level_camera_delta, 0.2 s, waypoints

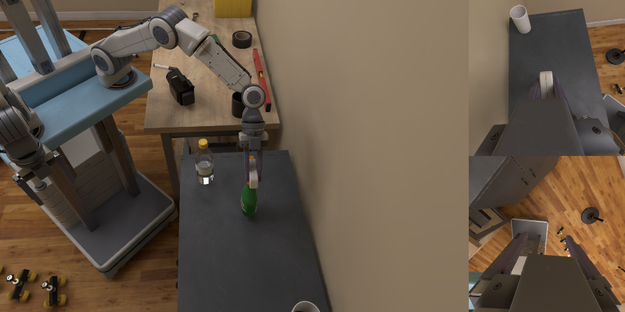R -445 722 446, 0 100 0, -64 0 -77, 80. L 86 784 542, 4 82 -57, -100 0 -8, 24. Camera 1015, 3 78 62, 100 -4 0

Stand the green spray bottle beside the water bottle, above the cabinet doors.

R500500500 L480499495500500500476
